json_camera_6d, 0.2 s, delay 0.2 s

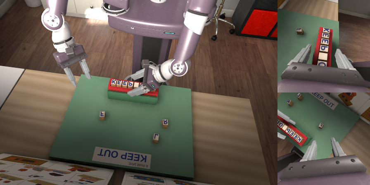R -215 -50 745, 23 81 54, -77 50 -41, 48. L -23 -32 839, -78 29 56, 13 -80 59, 80. Base. Camera 765, 5 -59 -81
{"right": {"position": [-0.215, -0.050, 0.745], "rotation": [0.599, 0.317, -0.735, -0.765, 0.495, -0.411], "gripper": 0.048}, "left": {"position": [-0.023, -0.032, 0.839], "rotation": [-0.618, -0.529, -0.582, 0.126, -0.797, 0.590], "gripper": 0.080}, "base": [0.000, 0.000, 0.000]}

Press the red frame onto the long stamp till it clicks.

{"right": {"position": [-0.215, -0.050, 0.745], "rotation": [0.599, 0.317, -0.735, -0.765, 0.496, -0.411], "gripper": 0.048}, "left": {"position": [-0.022, -0.043, 0.822], "rotation": [-0.619, -0.528, -0.581, 0.126, -0.797, 0.590], "gripper": 0.080}, "base": [0.000, 0.000, 0.000]}
